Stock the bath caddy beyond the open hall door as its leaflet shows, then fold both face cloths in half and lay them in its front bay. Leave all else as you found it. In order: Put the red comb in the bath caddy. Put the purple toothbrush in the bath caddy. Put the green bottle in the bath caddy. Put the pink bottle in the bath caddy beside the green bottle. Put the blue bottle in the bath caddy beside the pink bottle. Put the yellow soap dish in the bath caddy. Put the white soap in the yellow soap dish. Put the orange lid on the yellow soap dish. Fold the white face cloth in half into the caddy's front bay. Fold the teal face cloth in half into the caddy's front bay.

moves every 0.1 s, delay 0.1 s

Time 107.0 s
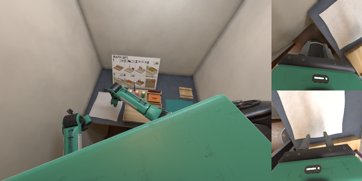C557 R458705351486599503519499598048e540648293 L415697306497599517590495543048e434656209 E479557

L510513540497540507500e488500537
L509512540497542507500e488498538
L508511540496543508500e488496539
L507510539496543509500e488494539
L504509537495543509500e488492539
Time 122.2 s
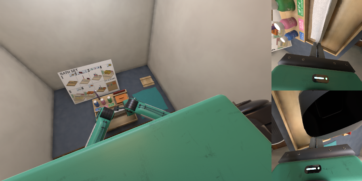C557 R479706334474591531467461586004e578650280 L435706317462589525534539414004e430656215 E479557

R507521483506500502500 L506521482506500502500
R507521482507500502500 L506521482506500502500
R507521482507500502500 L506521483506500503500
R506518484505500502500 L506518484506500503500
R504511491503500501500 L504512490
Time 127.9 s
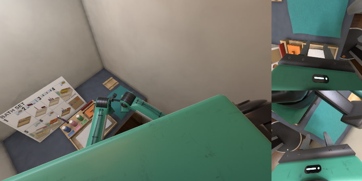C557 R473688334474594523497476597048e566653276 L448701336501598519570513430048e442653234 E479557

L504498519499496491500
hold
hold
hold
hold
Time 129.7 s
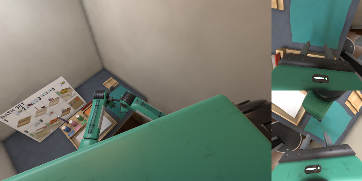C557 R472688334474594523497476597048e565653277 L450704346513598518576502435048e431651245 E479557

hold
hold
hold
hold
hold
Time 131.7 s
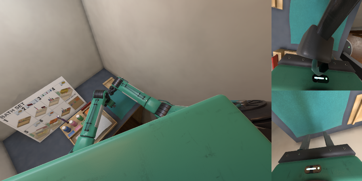C557 R478705380521594528427496568048e536642306 L450705346514597517577500436048e430650245 E479557

R501500506500496496500e495497504
hold
hold
hold
hold
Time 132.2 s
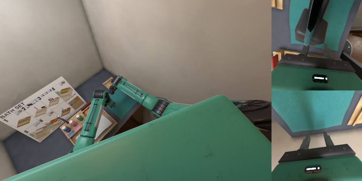C557 R479705383524593529424500564048e535641307 L450705346514597517577500436048e430650245 E479557

hold
R500500498
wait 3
R499502499 L499503499
R499511498 L499511497
R498520497 L498520496500501500500
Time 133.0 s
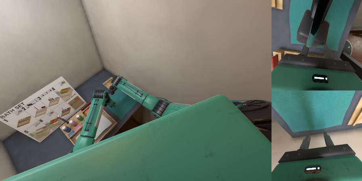C557 R479705383524593529424500565048e535641306 L450706346514597517577500436048e430650245 E479557

R498525496 L498525495
R499524497 L498524497
R500523499 L499523498
R500519500 L500519499
R500512500 L500513499
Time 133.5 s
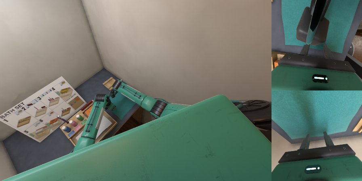C557 R479717382524593529424500565048e531640306 L449718345514598517576500435048e431650245 E479557

R500506500 L500506500
R500503500 L500503500
R500503500 L500503500
R500504501 L499504500
R500504501 L499503500
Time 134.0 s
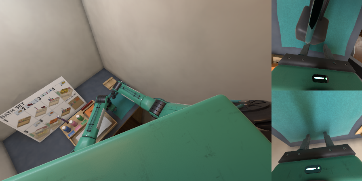C557 R480720382524593529424500564048e530640306 L450721345514597517576500435048e431650246 E479557

R500503501 L500503500
R500503500 L500503500
R500504500 L500503500
R501504501 L500504499
L500504500
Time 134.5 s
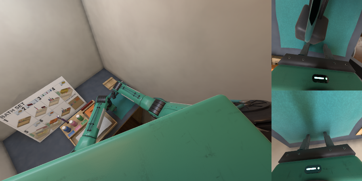C557 R480721383524593529424500564048e530640307 L450722345514597517576500435048e431650246 E479557

L500504500
hold
hold
R501504500500500499496 L500504500500500499496
hold
L499503500500500500496
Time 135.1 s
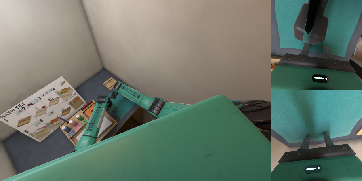C557 R480721383524593529424500564045e529639307 L450722346515597517576500435045e431650247 E479557

R501504500500500500496
L499504499500500500496
R501504500500501500496
L499503499500500500496
R501504500500500499496 L499504500
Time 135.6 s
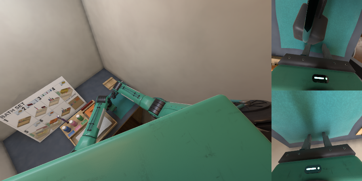C557 R480721383524593529424499565039e529639307 L450722345515597517576500435036e431650247 E479557

L499504500500500500496
R501504500499500500496
L499504499500500500496
R501504500500500500496
L499504499500500500496
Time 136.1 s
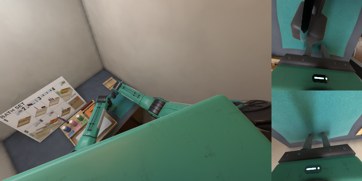C557 R479721383524593529424500565030e529639307 L450722346514597517576500435030e431650247 E479557

R501504499500500499496
L499504499500500500496
R501505500500500499496
L499504499500500500496
R501504499500500500496
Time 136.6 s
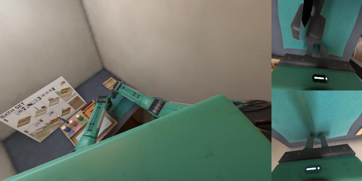C557 R479721383524593529423500564024e529639308 L450722346514597518576500435022e431650247 E479557

L498504499500500500496
R502504499499501500496
L499504499499500500496
R501505499500500499496
L499505499500500500496
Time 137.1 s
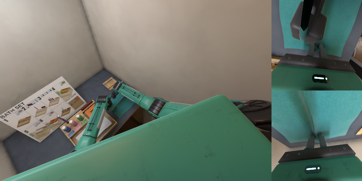C557 R480721383524593529424499565015e529639307 L450722346514597517576500435016e431650247 E479557

R501504499500500499496 L499504499
L498504499500500500496
R501505500499500500497
L498504499500500500497
R501504499500500500497
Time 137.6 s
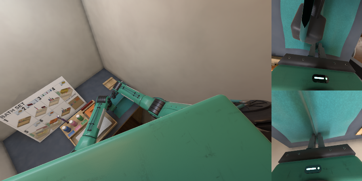C557 R479721383524593529424500565009e529639308 L450722346515597518576500435008e431650247 E479557

R501505499500500499500
hold
L498505499499500500497
R501504499 L498505499499500500506
L498504499500500500506
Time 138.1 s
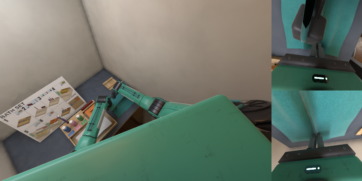C557 R479721383524593529424500564007e529639307 L450722346515597517576500435006e431650247 E479557

R501505500
hold
hold
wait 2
R501492499500500501500 L498492499500500501490
R501479499501500502500 L498479499501500502500
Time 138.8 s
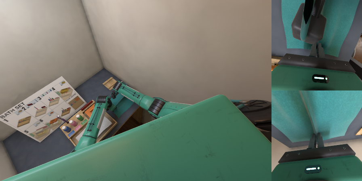C557 R480720383524593529424500565005e531640307 L450721345514597518576501435004e431650246 E479557

R501469500502500502500 L499469499502500503500
R500464500503500502500 L500465499
R501463500502500502500 L499463499502500502500
R500463500502500502490 L498463499502500503500
R500463500502501502500 L499464499502501503500
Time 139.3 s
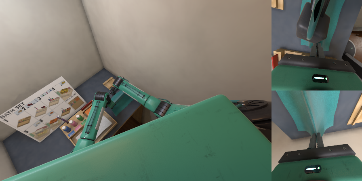C557 R480702383519593532424494564004e539643305 L450703345510597522576507435004e430651242 E479557

R500463499503501502500 L498464499501501503500
R501464495503503503500 L496465496502503503500
R501466487503506503500 L493468493503506503500
R502473473503514503500 L486475487503513503500
R502481459504520502500 L480482482503520503500
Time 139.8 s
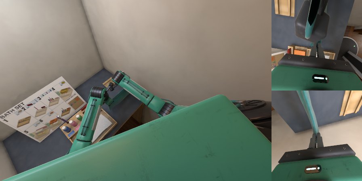C557 R480684377518592535431486571004e543645301 L447685343507596525569514429004e424651240 E479557

R502488450504524502500e493515462 L477489480504524503500
R501492448504525502500 L478492480504525503500
R501495454503523501500 L482495483503522502500e472496485
R500497464502518501500 L487496488502517501500
R500499480501510500500 L492498494501509501500
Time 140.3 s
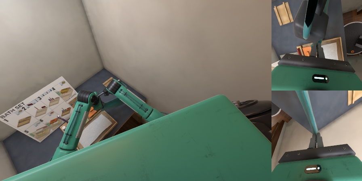C557 R481680354527591532463479591004e540651284 L438681334514595527536521409004e409650233 E479557

R500500492 L496500498
R500501499
R500501500500501500500
hold
hold
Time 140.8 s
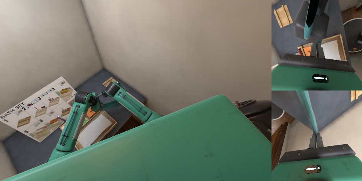C557 R481680352528591531466479592004e539652282 L437680334514595527534521408004e407650232 E479557

hold
B500500502
B500500512
B500500528
B500500544
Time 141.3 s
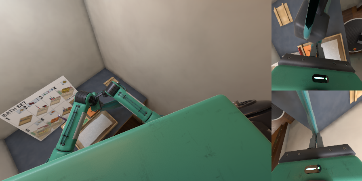C557 R481680352528591531466479592004e539652282 L437680334514595527534521408004e407650232 E479557

B500500557
B499500566
B499500571
B500500575
B500500573
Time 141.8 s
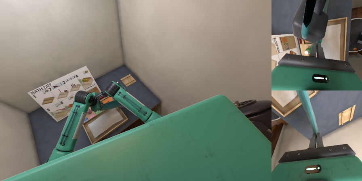C557 R481680352528591531466479592004e539652283 L437680334514595527534521408004e407650232 E479557

B500500567
B499500560
B500500546
B500500532
B500500515
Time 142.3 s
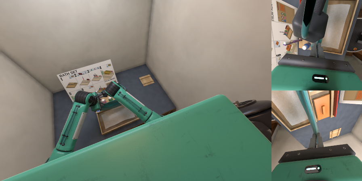C557 R482680352528591531466479592004e540652282 L438681334514595527534521408004e408650232 E479557

hold
hold
hold
hold
R500500499500500500500
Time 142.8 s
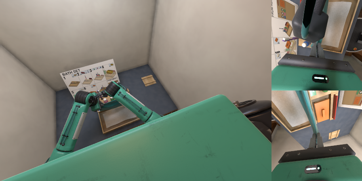C557 R482680351528591531466479592004e540652282 L438681333514595527534521408004e408650232 E479557

hold
hold
hold
hold
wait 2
R500512499501499500500 L500511497
